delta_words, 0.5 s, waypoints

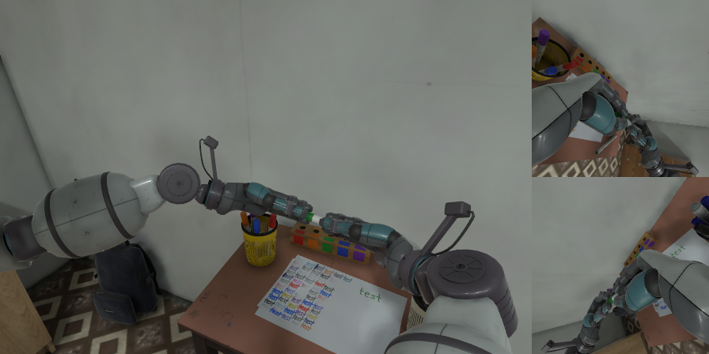R 120 346 477, -83 -2 56, 44 58 69, 4, tips 21 45 153, 33 67 154, 9 71 153. L 63 342 514, 85 6 -52, -40 -56 -72, 4, tips 23 -45 153, 34 -66 154, 9 -72 155. Base. Camera 595, -1 45 89, 100 2 0

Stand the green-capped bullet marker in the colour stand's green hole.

R left 6 away 4 close 4t502516495i498493497m499491496 L right 2 up 1 near 3 tipaway 0 close 4t501481494i498507498m499512495 B500500500
